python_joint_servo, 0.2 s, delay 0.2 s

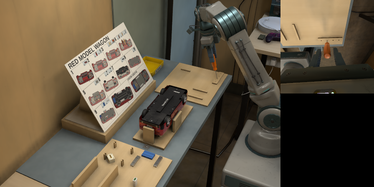R joints -10 30 -61 98 13 76 -59, 400 -285 126, -28 -3 -96, 8 -100 1, 34. Torso joints 368. Camera -48 1219 983, 40 -72 -57, -88 -48 -2
arm.servo_j([-0.166, 0.531, -1.065, 1.709, 0.235, 1.330, -1.027])
arm.gripper.move(0.034)
torso.move(0.368)

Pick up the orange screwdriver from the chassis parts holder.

arm.servo_j([-0.162, 0.535, -1.058, 1.735, 0.239, 1.299, -1.031])
